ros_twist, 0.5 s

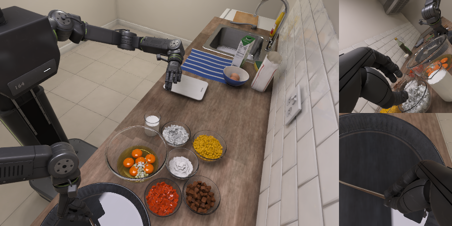R 568 -273 38, 62 16 -77, -42 -76 -49, 0, tips 15 32 105, 22 41 105, 5 41 102, -9 36 47, -18 35 43. L 577 244 157, 22 -57 -79, -27 74 -61, 23, tips 13 -22 104, 20 -57 105, 5 -57 105, -8 -34 55, -18 -33 50. Camera 798 -341 664, -22 65 -73, 90 42 10

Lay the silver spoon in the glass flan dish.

right_twist: {linear: {x: -0.002, y: 0.002, z: -0.025}, angular: {x: -0.10, y: -0.07, z: 0.00}}
right_gripper: {position: 0.000}
right_thumb: {thumb_x: -0.004, thumb_y: 0.000, thumb_z: 0.001}
right_index: {index_x: -0.001, index_y: 0.003, index_z: 0.000}
right_middle: {middle_x: 0.000, middle_y: 0.001, middle_z: 0.002}
right_ring: {ring_x: 0.000, ring_y: 0.000, ring_z: 0.000}
right_little: {little_x: 0.000, little_y: 0.000, little_z: 0.000}
left_twist: {linear: {x: 0.000, y: 0.000, z: 0.000}, angular: {x: 0.00, y: 0.00, z: 0.00}}
left_gripper: {position: 0.022}
left_thumb: {thumb_x: 0.000, thumb_y: 0.000, thumb_z: 0.000}
left_index: {index_x: 0.000, index_y: 0.000, index_z: 0.000}
left_middle: {middle_x: 0.000, middle_y: 0.000, middle_z: 0.000}
left_ring: {ring_x: 0.000, ring_y: 0.000, ring_z: 0.000}
left_little: {little_x: 0.000, little_y: 0.000, little_z: 0.000}
